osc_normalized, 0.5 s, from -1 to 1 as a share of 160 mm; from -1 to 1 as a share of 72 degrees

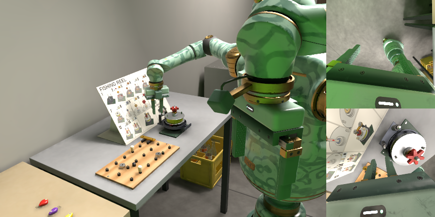R 304 -566 118, -1 0 -100, -100 4 1, 26. L 390 372 401, 0 0 -100, 0 -100 0, 110. Base. Camera 639 707 670, -25 -89 -38, -96 29 -4

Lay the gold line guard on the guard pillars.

[0.231, 0.248, -0.167, 0.000, 0.002, 0.277, 0.52, 0.000, 0.000, 0.000, 0.000, 0.000, 0.000, -1.00, 0.000, 0.000, 0.000]
